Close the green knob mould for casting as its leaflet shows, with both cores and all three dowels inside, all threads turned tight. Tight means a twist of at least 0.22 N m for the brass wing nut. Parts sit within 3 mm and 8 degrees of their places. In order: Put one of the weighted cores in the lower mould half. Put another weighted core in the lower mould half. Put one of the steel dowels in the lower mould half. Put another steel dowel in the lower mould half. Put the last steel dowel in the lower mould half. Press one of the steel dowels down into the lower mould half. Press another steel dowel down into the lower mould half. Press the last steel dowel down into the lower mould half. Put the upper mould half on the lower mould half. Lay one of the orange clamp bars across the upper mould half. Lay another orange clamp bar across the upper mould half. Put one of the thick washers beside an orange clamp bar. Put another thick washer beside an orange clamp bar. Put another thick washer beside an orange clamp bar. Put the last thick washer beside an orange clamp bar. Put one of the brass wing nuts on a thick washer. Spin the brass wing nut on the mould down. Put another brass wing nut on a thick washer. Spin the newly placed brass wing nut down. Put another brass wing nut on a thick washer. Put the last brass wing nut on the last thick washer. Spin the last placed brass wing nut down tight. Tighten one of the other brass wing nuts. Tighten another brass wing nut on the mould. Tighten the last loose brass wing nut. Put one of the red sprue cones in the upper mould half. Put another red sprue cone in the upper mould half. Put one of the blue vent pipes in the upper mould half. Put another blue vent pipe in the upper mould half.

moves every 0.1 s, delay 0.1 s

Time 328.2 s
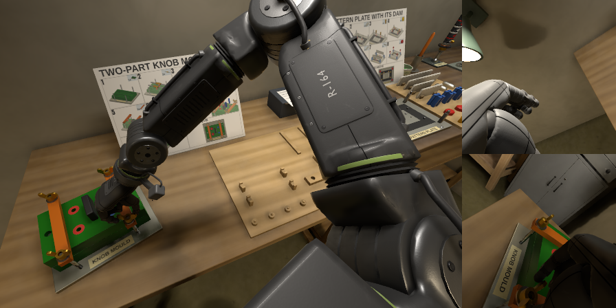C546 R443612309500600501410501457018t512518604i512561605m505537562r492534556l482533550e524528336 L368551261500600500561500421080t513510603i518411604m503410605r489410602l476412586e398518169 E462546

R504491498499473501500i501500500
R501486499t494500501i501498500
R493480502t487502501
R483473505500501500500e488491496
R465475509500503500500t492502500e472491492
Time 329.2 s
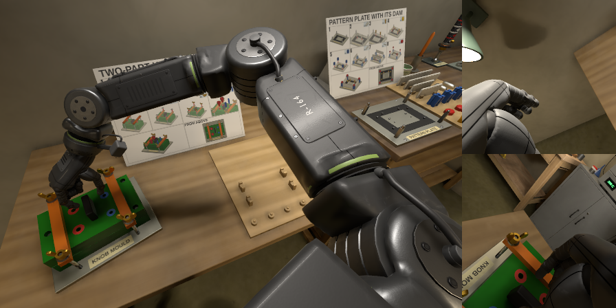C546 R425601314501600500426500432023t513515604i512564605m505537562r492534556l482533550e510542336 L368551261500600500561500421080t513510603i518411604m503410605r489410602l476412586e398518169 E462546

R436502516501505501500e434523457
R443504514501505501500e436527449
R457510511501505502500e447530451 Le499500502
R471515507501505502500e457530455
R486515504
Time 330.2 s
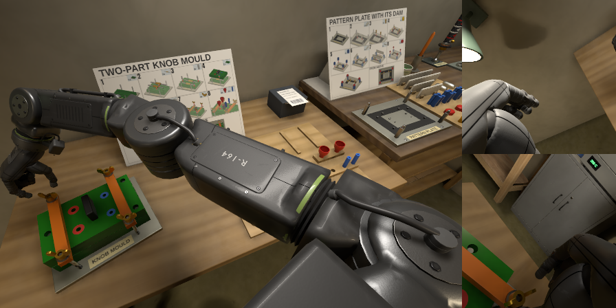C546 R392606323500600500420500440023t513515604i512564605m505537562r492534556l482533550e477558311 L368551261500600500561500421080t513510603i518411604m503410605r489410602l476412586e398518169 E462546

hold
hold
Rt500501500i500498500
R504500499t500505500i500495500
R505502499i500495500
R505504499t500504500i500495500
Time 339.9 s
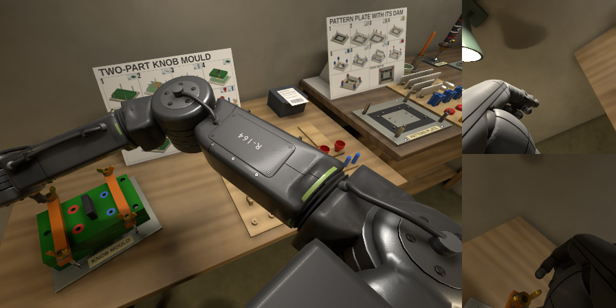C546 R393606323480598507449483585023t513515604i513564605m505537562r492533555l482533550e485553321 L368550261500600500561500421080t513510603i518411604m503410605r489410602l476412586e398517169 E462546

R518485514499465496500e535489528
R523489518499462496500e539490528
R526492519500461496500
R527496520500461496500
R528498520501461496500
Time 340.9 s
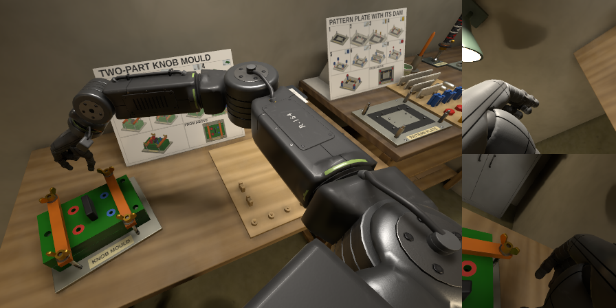C546 R410602336493600494400493500023t513515604i513564605m505537562r492533555l482533550e511554337 L368551261500600500561500421080t513510603i518411604m503410605r489410602l476412586e398518169 E462546

R518504511503460498500
R516505509504460498500
R513506508504460499500
R510508505505461499500e465500483
R507508503504463499500e461493478
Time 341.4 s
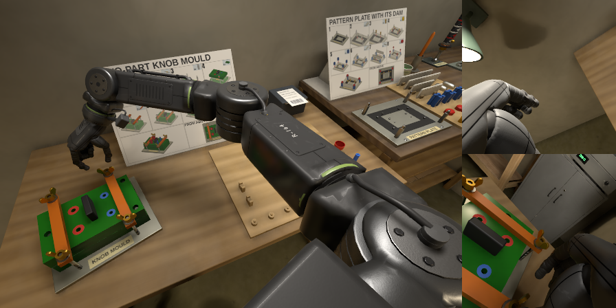C546 R417604342500600497419498441023t513515604i513564605m505537562r492533555l482533550e506561335 L368551261500600500561500421080t513510603i518411604m503410605r489410602l476412586e398518169 E462546

R504505501503474500500e469491482
R503501500502486500500
hold
R503500500501499500500
hold
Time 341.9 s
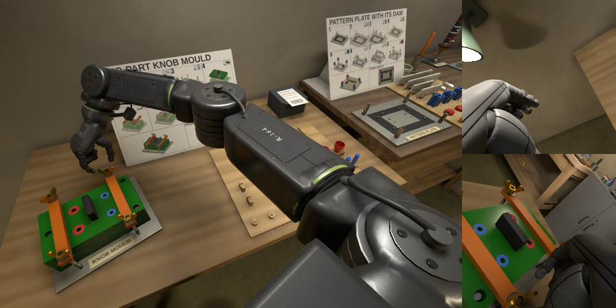C546 R419606342501600500439500421023t513515604i513564605m505537562r492533555l482533550e497559330 L368551261500600500561500421080t513510603i518411604m503410605r489410602l476412586e398518169 E462546

hold
R501500500500503500500t500505500i500496500
R501501500501507501500
R501503501501508501500i500496500
R502505501t500504500i500496500
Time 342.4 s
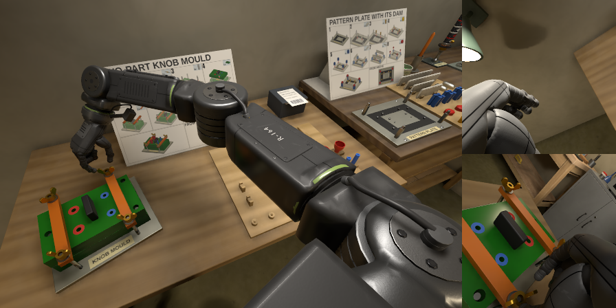C546 R419606343500600501436501423017t513519604i513560605m505537562r492533555l482533550e498560330 L368551261500600500561500421080t513510603i518411604m503410605r489410602l476412586e398518169 E462546

R502506500i500496500
R502507500500501500500t500503500
R501507499t500502500i500497500l500500499
R501507499i500499500l500500499
R502507499t500503499i500496499
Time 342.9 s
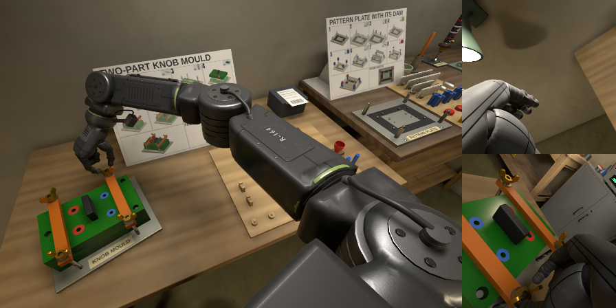C546 R418609343500600501433501426011t513522604i513556605m505537562r492533555l482533550e499561331 L368551261500600500561500421080t513510603i518411604m503410605r489410602l476412586e398518169 E462546

R502506500500501500500t500500501i499500500l500500501
R502504500500517500500t500502500i500498500l500500501
R501502500500538500500t500506499i501494499m500500498r500500498l500500498
R502500500500556501500t500499500i500501500m500499500r500501500l501500500e545481524
R503499499500563502500m500500501l500500501
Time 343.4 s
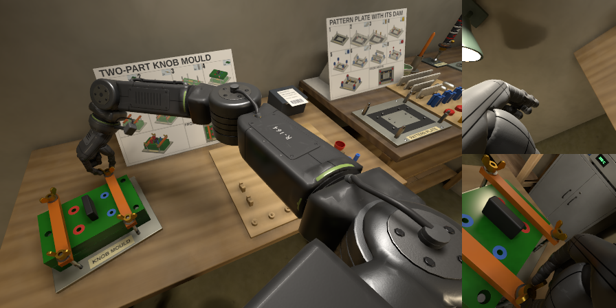C546 R418612343502600502417502444008t512525604i513553605m505537561r492533554l482533549e504562334 L368551261500600500561500421080t513510603i518411604m503410605r489410602l476412586e398518169 E462546

R503499499499558502500i499503500m500500501l500500501
R501499499499549502500
R501499499499541502500
R501499499500537501500t502499500
R501499499500536501500t503500501i499501501e488477492
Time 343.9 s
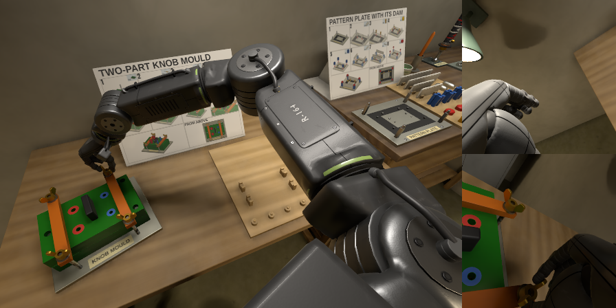C546 R418611343501600501401500516011t511522604i513556605m505537562r492534555l482533550e514548338 L368551261500600500561500421080t513510603i518411604m503410605r489410602l476412586e398518169 E462546

R501499500500537500500t503500500i499502500
R501499500500537501500t503506499i500496499m500500499
R501499500500537501500t503507499i501494499m500500497r500500497l500500498
R501499500500537501500t503508499i501493499e480494489
R501499500500537500500t503509498m500500497l501500498
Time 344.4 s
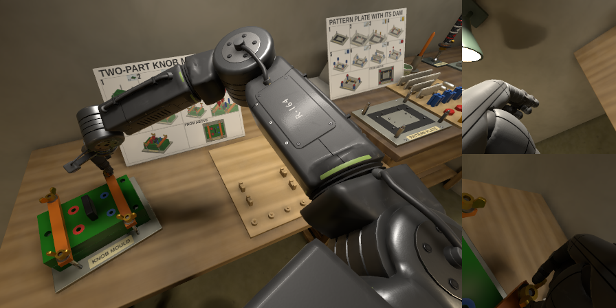C546 R419612343501600501419500559010t510523604i513555605m505537561r492534555l482533550e509541335 L368551261500600500561500421080t513510603i518411604m503410605r489410602l476412586e398518169 E462546

R501499500500536500500t504507499i500495499m500500497r499500498l501500498
R501499499500536500500t504505499i499497499r499500498
R502499500500536500500t505504499i499498499
R502499500500536500500t505503500l500501499
R502499499500528500500i499499500m500500501r500500501l500501500
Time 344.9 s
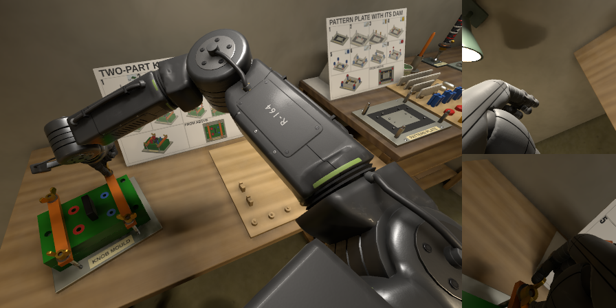C546 R418612343500600500464500593009t507524604i514555605m505537557r491534551l482533547e499541330 L368551261500600500561500421080t513510603i518411604m503410605r489410602l476412586e398518169 E462546

R502499499500518500500t506502500m500500502l500500501
Rr500500502
Rt508501500m500500502
Rl500500501
Rr500500501
Rm500500501
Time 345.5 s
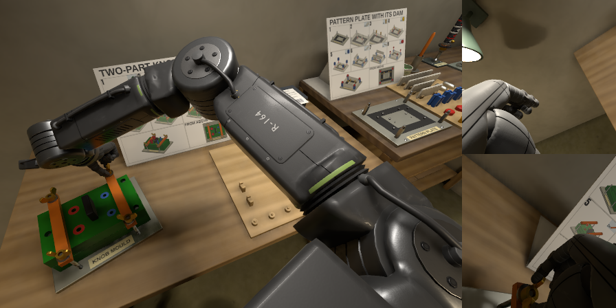C546 R419612343500600500484500599010t505524604i514555606m505537560r491534553l482533548e495542327 L368551261500600500561500421080t513510603i518411604m503410605r489410602l476412586e398517169 E462546

Rt507500501
R503499499500503500500
R504499499500509500500l501500501e491498493
R504500499500516500500r500500501e486495487
R504499499500520499500e481495483
R504499499500521499500e481496482
R504499499500522500500e481500483
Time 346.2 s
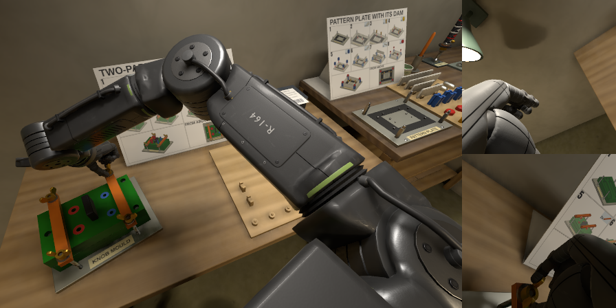C546 R419611343500600500497500600010t505524604i515556606m505537561r492534554l482533549e492540324 L368551261500600500561500421080t513510603i518411604m503410605r489410602l476412586e398517169 E462546

R504499499500520500500e482502484
R502499499500497500500e501502501
hold
R503499499500489500500t509502500
hold
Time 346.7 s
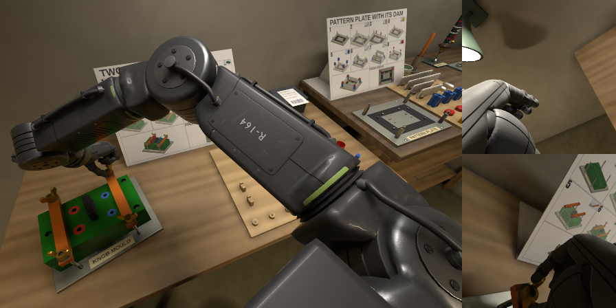C546 R419612343500600500509500600010t505524604i515556606m505537561r492534554l482533549e489540321 L368551261500600500561500421080t513510603i518411604m503410605r489410602l476412586e399518169 E462546

Rt506500500
R502499499500502500500
R503499499500508500500
R504499499499514500500e488503490
R504500499499519500500e484501484
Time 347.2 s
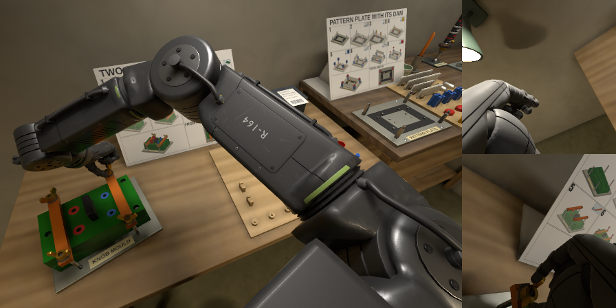C546 R419612343500600501508499600010t506524604i515556606m505537561r492534554l482533549e489540321 L368551261500600500561500421080t513510603i518411604m503410605r489410602l476412586e398518169 E462546

R504499499500521500500e480497478
R502499499500499500500e501502500
hold
hold
hold
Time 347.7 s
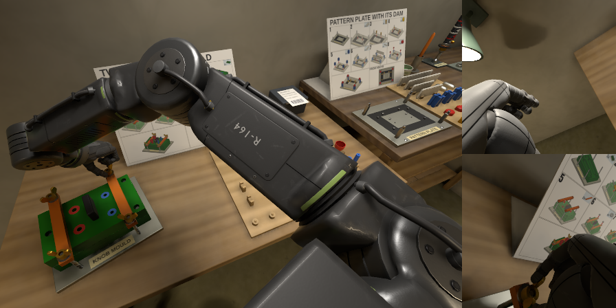C546 R419612343500600500519500598010t505524603i515555606m505537561r492534554l482533549e487540319 L368551261500600500561500421080t513510603i518411604m503410605r489410602l476412586e399517169 E462546

R502499499
R502499499500499500500t507501501
R503499498500488500500t507500501i499501500m500500501
R504498498500474500500t507496501i498504500r500500501
R504497498500465500500t507493501i498507500m500500502l500500501
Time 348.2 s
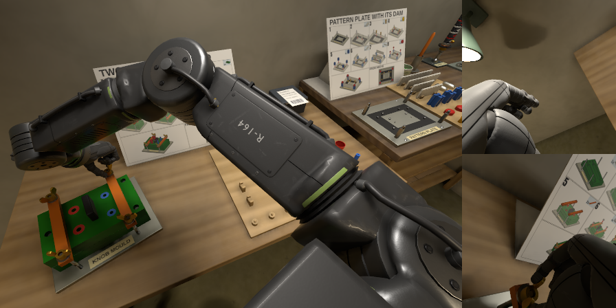C546 R419612343500600501513500599010t506523604i515555606m505537561r492534554l482533549e488540320 L368551261500600500561500421080t513510603i518411604m503410605r489410602l476412586e398518169 E462546

R503496498500465500500
R503492499500475500500t503494500i498506499
R502487499499486500500t501498500e514498510
R501480500499493500500i500501500e510496506
R500477500499496500500e508495504
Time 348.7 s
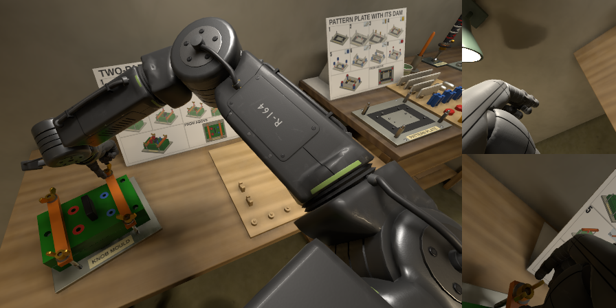C546 R419609342500600501473499596022t513516605i512563605m505537563r492534555l482533550e496536326 L368551261500600500561500421080t513510603i518411604m503410605r489410602l476412586e398518169 E462546

R500485501500495500500i501499500
R501498501500495500500i500499500
R501506501500496500500
hold
R501502500500499500500
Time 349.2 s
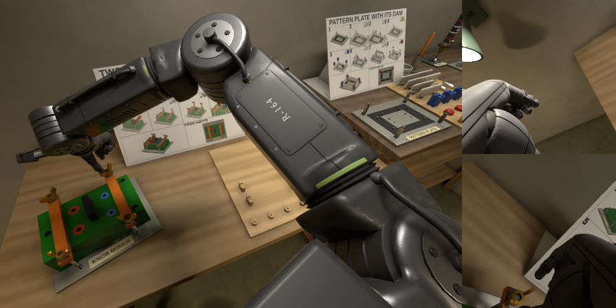C546 R419605343500600500467500594021t513516605i513563605m505537563r492534555l482533550e498535328 L368551261500600500561500421080t513510603i518411604m503410605r489410602l476412586e398518169 E462546

hold
hold
hold
R502500500500499500500t500505500i500495500
R501501501500498500500
R501503501500497500500t500505500i500495500
